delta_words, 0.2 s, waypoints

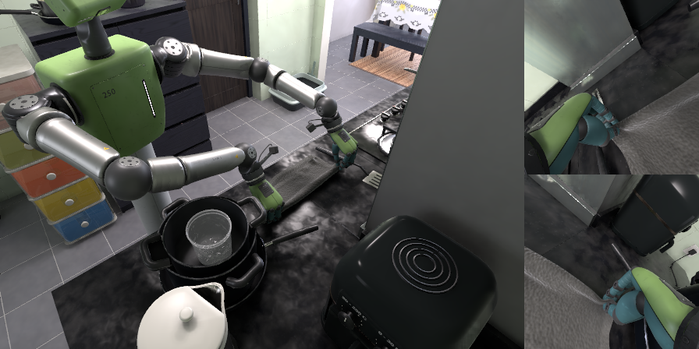R 12 761 610, 0 100 0, 66 0 -75, 0, tips 16 35 124, 22 49 125, 7 49 126, -13 47 122, -28 49 110. L 268 760 838, 1 100 -1, -68 1 74, 0, tips 14 -37 125, 19 -54 126, 3 -51 126, -13 -47 122, -27 -49 109. Camera 1659, -2 69 72, 100 3 0

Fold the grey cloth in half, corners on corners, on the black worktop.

R left 4 up 37 away 5 open 1t503530487i497482491m498490494r500501500l500500500 L left 4 up 38 away 6 tipaway 0t505466483i500520491m501511495r500500500l500500500
